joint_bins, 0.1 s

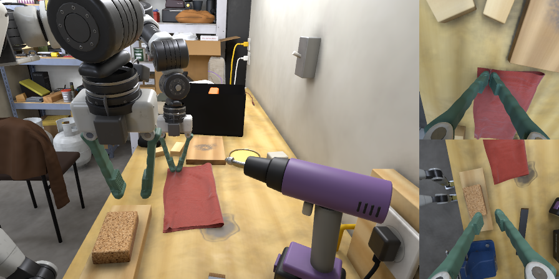R joints 147 33 -113 107 -64 24 75, 548 -178 1068, 0 21 -98, 100 3 0, 27. L joints 125 24 -111 94 -68 7 72, 578 174 907, 0 -7 -100, 100 3 0, 1. Torso joints 447. Camera 662 -543 1309, 2 92 -39, 100 -2 2

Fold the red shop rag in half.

128 128 128 128 128 128 128 55 128 129 128 130 128 127 129 0 128
